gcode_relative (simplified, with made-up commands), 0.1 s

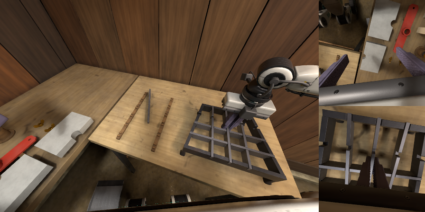R 369 -302 60, 0 0 -100, -38 -92 0, 8. L 300 390 278, 0 0 -100, 0 100 0, 128. Base. Head -4 48. Camera 148 -5 465, 67 -5 -74, -7 -100 0

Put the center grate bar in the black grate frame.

T1 G91 G1 X-0.6 Y-0.1 Z-2.0 A-0.1 B-0.1 C0.0 S25.8
